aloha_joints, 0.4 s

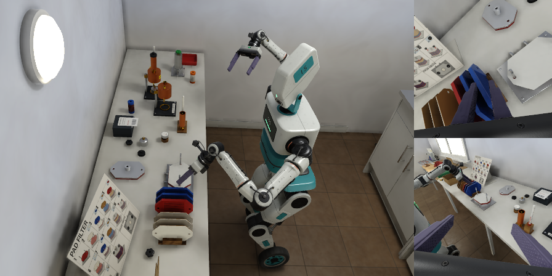R joints 92 131 -54 109 -24 91 -30, 228 -407 390, 55 67 -50, 62 -73 -28, 128. L joints 73 41 -60 102 51 -88 14, 614 203 167, 59 -2 -81, -49 -80 -35, 26. Torso joints 312. Base. Camera 755 1380 1553, -15 -72 -68, -99 14 7
[1.268, 0.713, -1.045, 1.785, 0.899, -1.533, 0.244, 0.20, 1.608, 2.281, -0.950, 1.909, -0.414, 1.592, -0.526, 1.00, 0.312, 0.000, 0.000, 0.000]

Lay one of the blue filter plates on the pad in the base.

[1.278, 0.654, -0.984, 1.645, 0.971, -1.617, 0.412, 0.20, 1.607, 2.280, -0.950, 1.908, -0.414, 1.592, -0.526, 1.00, 0.312, 0.000, 0.000, 0.000]
